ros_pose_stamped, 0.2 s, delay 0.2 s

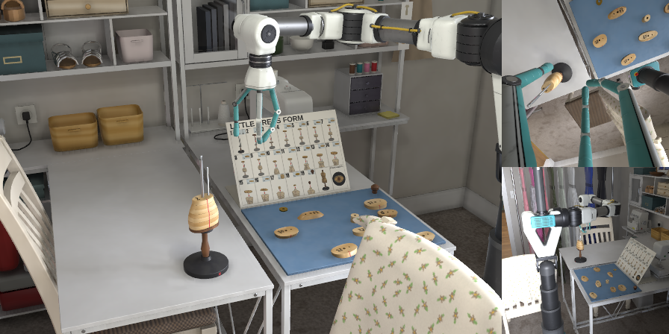R 520 -434 1128, 1 -1 -100, -60 80 -1, 51, tips 0 -78 199, 7 4 199, -7 4 200. Base. Camera 1037 1018 1698, -29 -87 -39, -95 32 -1
pose: {position: {x: 0.5201, y: -0.4344, z: 1.1281}, orientation: {x: -0.316, y: 0.949, z: -0.007, w: 0.002}}
gripper: {position: 0.0506}
thumb: {thumb_x: 0.0000, thumb_y: -0.0783, thumb_z: 0.1992}
index: {index_x: 0.0074, index_y: 0.0041, index_z: 0.1995}
middle: {middle_x: -0.0072, middle_y: 0.0041, middle_z: 0.1996}
base: {forward: 0.0000, left: 0.0000, turn_left: 0.000}

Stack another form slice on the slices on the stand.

pose: {position: {x: 0.3930, y: -0.4647, z: 1.0610}, orientation: {x: -0.401, y: 0.916, z: -0.001, w: 0.000}}
gripper: {position: 0.0505}
thumb: {thumb_x: 0.0000, thumb_y: -0.0780, thumb_z: 0.1992}
index: {index_x: 0.0073, index_y: 0.0039, index_z: 0.1995}
middle: {middle_x: -0.0076, middle_y: 0.0042, middle_z: 0.1997}
base: {forward: -0.0002, left: 0.0003, turn_left: 0.000}
